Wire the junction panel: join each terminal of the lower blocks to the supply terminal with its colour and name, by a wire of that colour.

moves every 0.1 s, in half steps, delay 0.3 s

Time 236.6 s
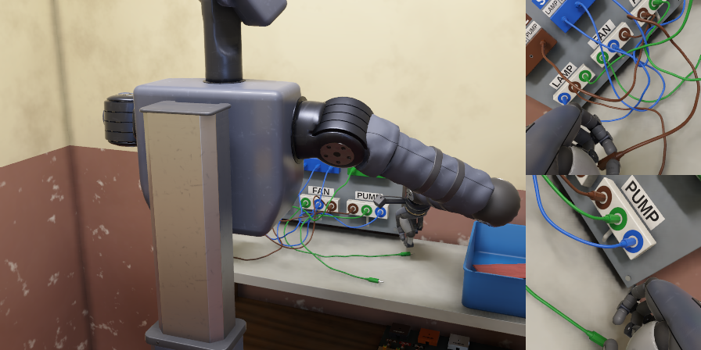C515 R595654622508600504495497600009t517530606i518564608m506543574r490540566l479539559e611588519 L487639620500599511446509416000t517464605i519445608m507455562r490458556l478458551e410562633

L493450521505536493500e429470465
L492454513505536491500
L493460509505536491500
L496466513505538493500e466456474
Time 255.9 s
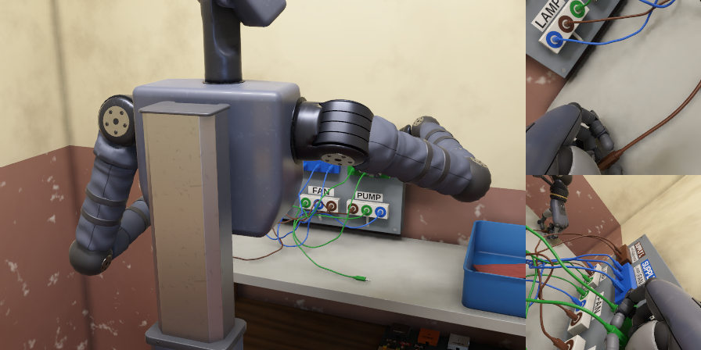C515 R570611646479591535414466537000t519536606i519556607m506545562r490543556l478542550e606585546 L454663645497600509426504433008t517470606i518437608m506457574r490460566l478461559e401630557

hold
Rt502519491i505479483 Lt500500501i500501501
R504496503t501509496i502488492 Lt500495500i500505500
R500498500t500499500i500499500 Li501505500
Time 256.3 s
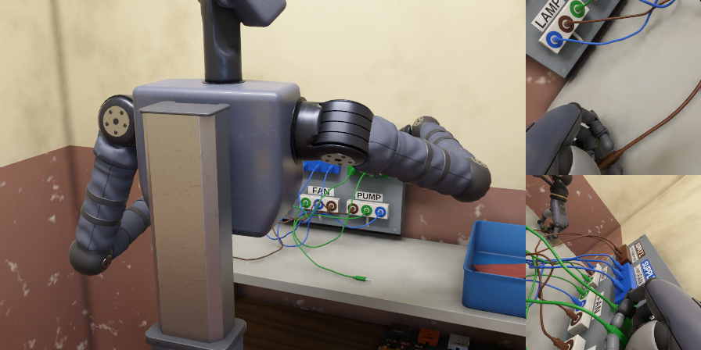C515 R570611646479591535414466537000t518536606i519556607m506545562r490543556l478542550e606585545 L454663645497600509426504433008t517470606i518437608m506457574r490460566l478461559e401630557

R498500498t500498500i500501500 Li501505500
Rt500497500i499503500 Li500505500
R497500492t500497501i500503499 Lt500503500i500501500
R493500481502500500500 Lt501493495i501508495m500500498r500499499l501500499
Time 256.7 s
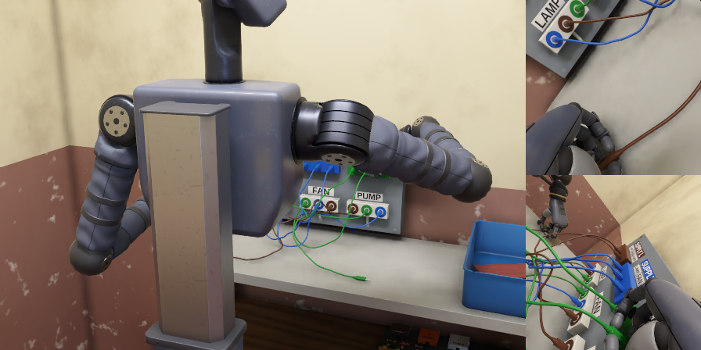C515 R570611646479591536414466538002t518534606i519556608m506545562r490543556l478542550e606585545 L454664645496600509426503433002t517466606i518441608m506457574r490460566l478461559e401630557

R495500478t500500499i500503500m500499502r500499501l500499501 Lt502484490i503515490m500500497r500500497l501500497
Rm500499506r500500503l501497503 Lt503478487i504519487m500500497
R498498498500498500500t499501499i499502500r500498506l500499504 Lt503481489m500500497r500500497
Ri499501500m500500506r500499504l500499503 Lt503480489i504520487m500500497r500500497l501500498
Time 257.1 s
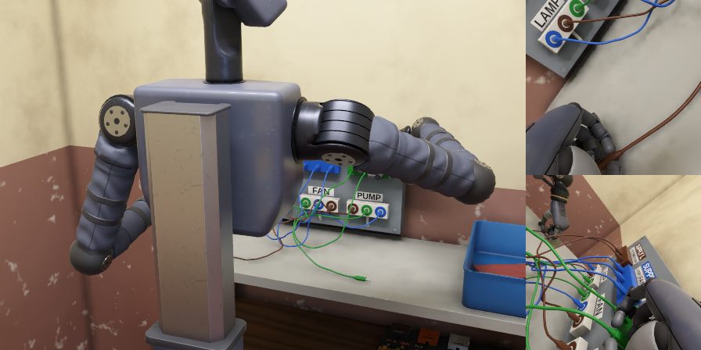C515 R569611644480591536414465538006t518531607i519559607m506545562r490543556l478542551e607585543 L454664645496600509426503433002t517466606i519443607m506457574r490460566l478461559e401630557

Rm500500506r500497504l500499505 Lt503481489m500500497l501499498
R500500500r500498504l501499504 Lm500500497r500500497l501499498
Rm500499503l501500504 Lm500500497l500500498
Rm500500502l501500502 Lm500500497r500499497l500500498
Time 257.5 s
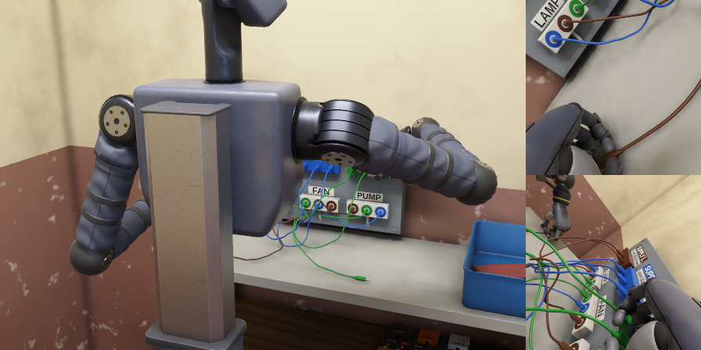C515 R569611643479591537414466537006t518532606i518562608m506544569r490541561l478540555e608585541 L454664645497600509426503433000t517463604i519443607m506457569r490460562l479461556e401630557

Rr500501501
Rt500502500i500498500r500501501l500500501 Li505520486m500499498r500499498l500499498
Rt500505500i501495500 L498492500
L498476502
Ri501495500 L501456504i505521485m500499499r500499499l500499499e492494517
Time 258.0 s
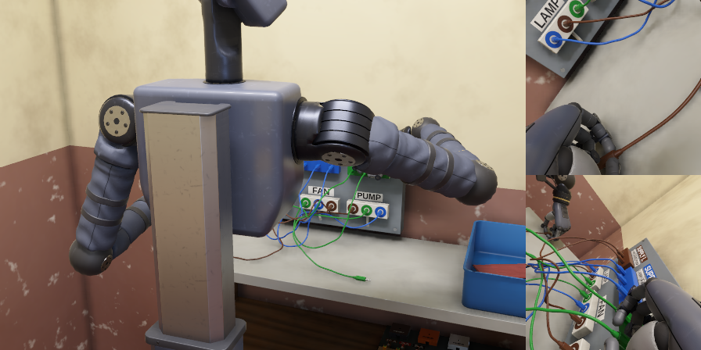C515 R569611642479591537414466537006t517532606i518562608m506543574r490540565l479539559e608585541 L454664645497600509426503433000t517463604i519443607m506457565r490459558l479460553e401630557

R500500500i500495500 L501444504e491494523
Ri500495500 L500448502e495496523
Rt500497500i500499500 L502462502r499499499
R502500504t501504497i501494496m500500499r500500499l500500499 L502480502
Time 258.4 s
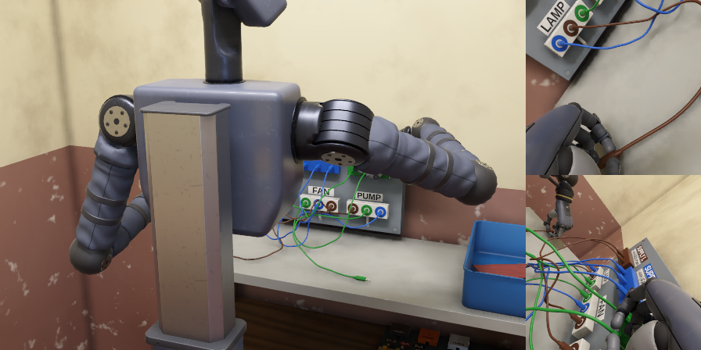C515 R569611643479591537414466537000t518536606i519558608m506544574r490540566l479539560e608585541 L454660645496600509426503433000t517463605i519443607m506456564r490459557l478459552e401629558

R505498509t502511493i503489492m500500497r500500497l500500497
R507498511t502513493i503488492l501500497 L500498500
R508496513t501516491i503485490m500500497r500500497
R510496517t501518490i504483488m500500497r500500497l501501497
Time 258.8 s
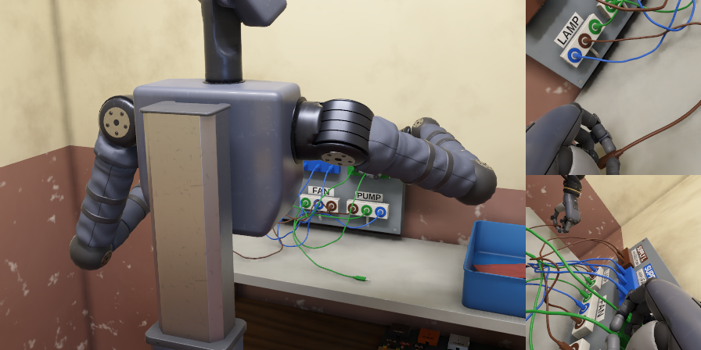C515 R569611643479591537414466537000t518536606i519554608m507544574r490540566l479539560e607585542 L454651646496600509426503433000t517463605i519444607m506455563r490458556l478458551e400629562

R513498521t502520488i505481486m500500497
Rt502521486i505479484m500500497r500500497
Rm500500497r499500497l500500498
R509496509m500500497l500500498
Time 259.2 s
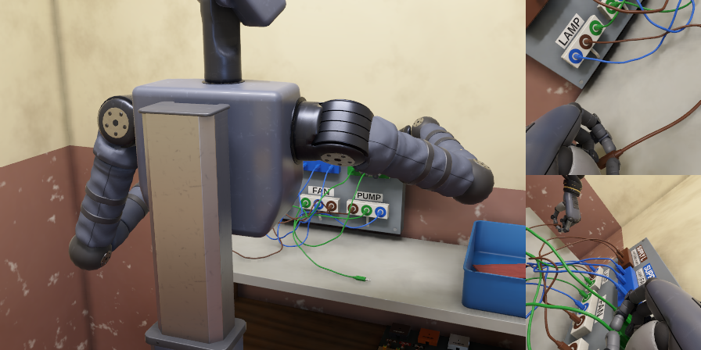C515 R569611644479591536413466536000t519538605i519553607m507544570r491540562l479539556e607585544 L454650645496600509426503433000t517463605i519444607m506455563r490458556l478458551e400629562

R506496503t502521486m500500497r500501498l500500498
hold
Rt502522485i505478483m500501498r500501499l500501499
hold
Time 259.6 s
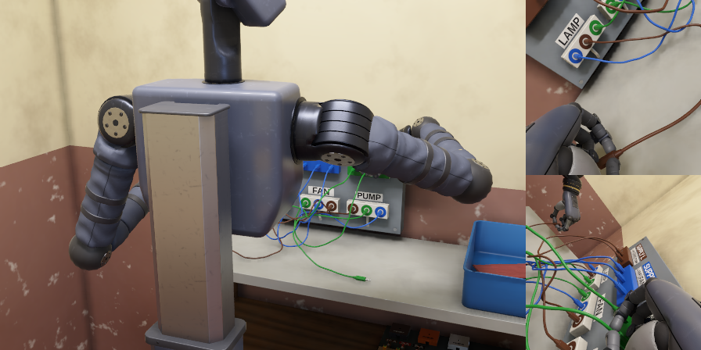C515 R569611645479591536413466536000t519539605i519553607m507544567r490540559l479540554e606585544 L454650646496600509426503433000t517463605i519444607m506455563r490458556l478458551e400629562

Rm500501498r499501499l500501499
hold
R504498503i505478482r500501499
R502498502t501518488i504483486m500499502r500500501l500500501 L502496504500502500500
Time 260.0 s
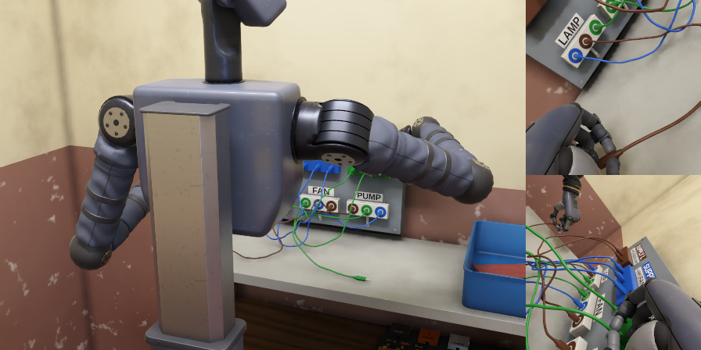C515 R569611644479591536413466537000t519539605i519553608m507545564r490541557l478541552e607585544 L454650646496600509426503433000t517463605i519444607m506455563r490458556l478458551e400629562

R500500498t500506496i501496495m500498507e505494493 L505490505500506498500
R499500496t499494500i499508499m499500508r500499505l500499505 L507482505499510496500
Rt499491502i499511500m499500508 L507476507501512496500
R499488494500502500500t499490502i499511500 L507470509501514496500
R502476488500506500500i499506501m500499504r500500502l500500502 L509466511501516496500t503481489i505521483r500499500
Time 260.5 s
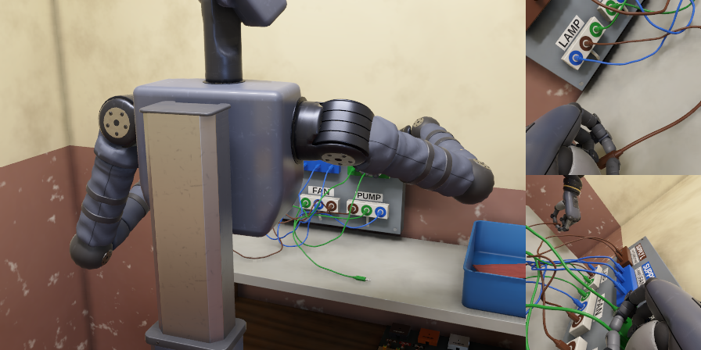C515 R569611644479591537414466537000t519539605i519553608m507544565r490542557l478541552e607585543 L454649646497600509424504435000t517463605i519444607m506455563r490458556l478458551e400628563

R503472477498514500500t500499500i500501500m500500502r500500502 L511466511503518494500
R502474467494520501500i500499500r500500502l500500502 L513464510503520494500
R497478458492524501500r500500502 L511462511501520494500
R492484455492528501500r500500502l501500501 L511462511501520494500
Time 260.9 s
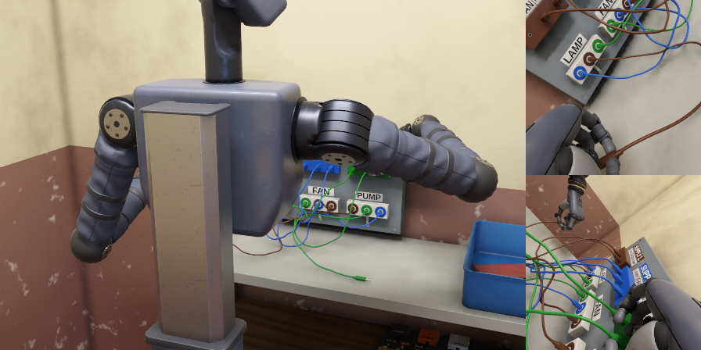C515 R570608643480591537414466539010t518529607i518565608m506544573r490541562l478540556e608584541 L456643648501600510418507443000t517463605i519444607m506455563r490457556l478458551e398627569

R490492455492532501500r500500502 L512464513503520494500
R490498457492532501500l501499501 L512462513503518494500
R490508457492532501500r500499501 L512462513501518494500
R491518459492532503500 L512464513501520494500
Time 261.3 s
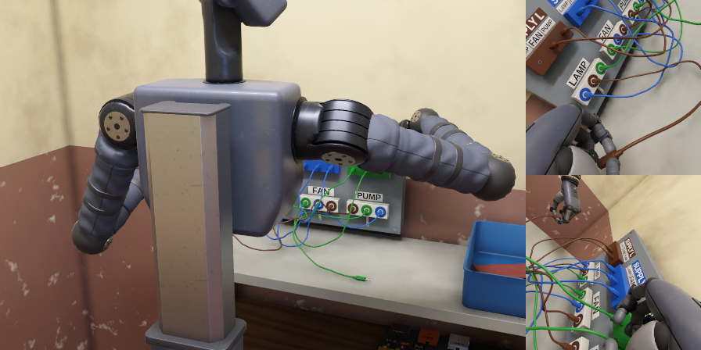C515 R569604635486593535423468555009t518530607i518564608m506544574r490541564l478540558e613579531 L459635651507599511411511456000t517463605i519444607m506455563r490457556l478458551e397625576

R491526463492532503500 L512466513501520494500
R491530465490532501500 L514466512503518494500
R492532467490534501500 L516466512503518494500
R492534467492534501500 L517468510501520494500
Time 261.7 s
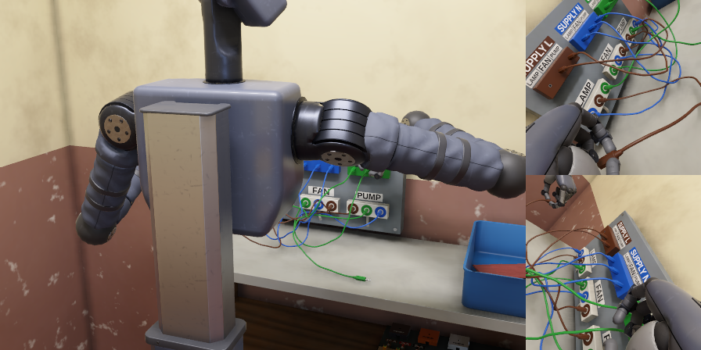C515 R568605626493594533437471571009t518530607i518564608m506544574r490540566l479539559e616574520 L462628653513599511407516467000t517463605i519444607m506455563r490457556l478458551e398622584

R494534467492532501500 L520470512501520494500
R494534467492532501500 L522472511503518494500
R494534467492532501500 L525474509503518494500
R492534467492532501500e495514495 L527478509501520494500
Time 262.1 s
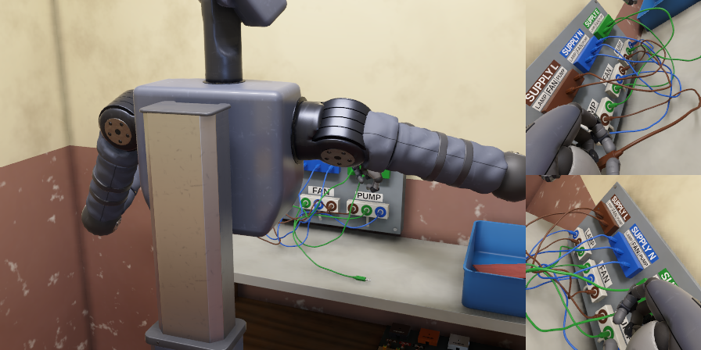C515 R566612618500596527459475588009t518530607i518564608m506544574r490540566l479539559e616575514 L466620656520597510404521483000t517463605i519444607m506455563r490457556l478458551e400619592

R492534467492534501500 L530480510501520494500
R494534469490534501500 L532482510503518494500
R496536472490532501500 L533486508503518494500
R497536476492532501500 L535488508501520494500
